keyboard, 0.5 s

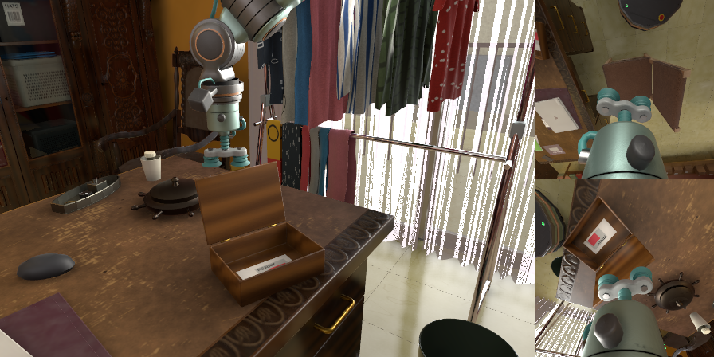R -76 215 604, -1 100 -1, -100 -1 -3, 40. L 223 -2 162, 0 100 0, 48 0 -88, 40. Camera 1103, -1 37 93, 100 3 0

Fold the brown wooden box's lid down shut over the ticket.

R> d1 f28 i1
